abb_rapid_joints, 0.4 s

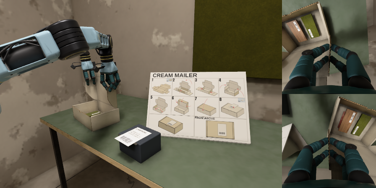R joints 112 27 -106 76 -73 85 121, 562 -124 196, 8 3 -100, -28 96 0, 0, tips 19 -6 131, 19 6 131, -19 7 131, -19 -6 130. L joints 112 25 -107 76 108 -84 -59, 563 119 194, 9 -2 -100, 28 96 0, 0, tips 18 8 130, 19 -4 130, -19 -6 131, -19 6 131. Torso joints 614. Base. Camera 149 -837 374, 63 74 -26, 75 -66 -4
T_ROB_R: MoveAbsJ [111.7,26.5,-105.5,76.1,-72.7,85.0,120.7], vmax, fine, tool0;
T_ROB_R: g_MoveTo 0.0;
T_ROB_R: Set_thumb [18.7,-6.0,130.7];
T_ROB_R: Set_index [18.6,6.2,130.7];
T_ROB_R: Set_middle [-18.6,6.7,130.7];
T_ROB_R: Set_ring [-18.6,-5.7,130.3];
T_ROB_L: MoveAbsJ [112.4,25.1,-107.0,75.5,108.3,-84.1,-58.9], vmax, fine, tool0;
T_ROB_L: g_MoveTo 0.0;
T_ROB_L: Set_thumb [18.5,8.2,129.6];
T_ROB_L: Set_index [18.6,-4.2,129.8];
T_ROB_L: Set_middle [-18.6,-6.0,130.5];
T_ROB_L: Set_ring [-18.6,6.4,130.5];
Set_torso [614.2];
Set_base [0.0,0.0,0.0];

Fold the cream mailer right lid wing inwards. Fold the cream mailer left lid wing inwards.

T_ROB_R: MoveAbsJ [113.2,25.0,-107.2,77.9,-73.1,83.8,142.7], vmax, fine, tool0;
T_ROB_R: g_MoveTo 0.3;
T_ROB_R: Set_thumb [18.7,18.0,115.7];
T_ROB_R: Set_index [18.6,-29.1,103.8];
T_ROB_R: Set_middle [-18.6,-27.3,103.7];
T_ROB_R: Set_ring [-18.6,26.7,105.1];
T_ROB_L: MoveAbsJ [114.2,23.2,-109.0,76.9,108.6,-82.9,-37.2], vmax, fine, tool0;
T_ROB_L: Set_thumb [18.5,-14.0,116.1];
T_ROB_L: Set_index [18.6,26.3,106.0];
T_ROB_L: Set_middle [-18.6,29.0,104.3];
T_ROB_L: Set_ring [-18.6,-28.1,104.7];
Set_base [0.1,-0.2,0.0];
